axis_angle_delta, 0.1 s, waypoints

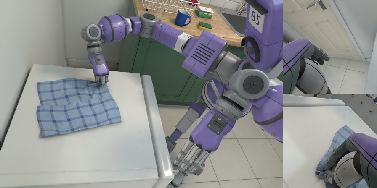R 375 -503 863, 1 2 -100, 36 93 2, 0, tips 16 45 120, 23 56 124, 6 54 123, -10 43 56. L 531 -34 1069, 0 0 -100, -100 0 0, 96, tips 15 12 123, 21 -106 124, 4 -106 125, -13 -107 122. Camera 872 -68 1510, -64 -29 -71, -59 77 23

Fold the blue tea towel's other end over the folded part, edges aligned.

right position: 0.5 1.1 3.8; rotation: 0.30 0.42 0.85 0.8; thumb: 0.1 1.2 -0.5; index: -0.1 -0.9 -0.2; middle: -0.1 -0.6 -0.2; ring: 0.0 0.1 0.0
left position: 0.0 0.0 0.0
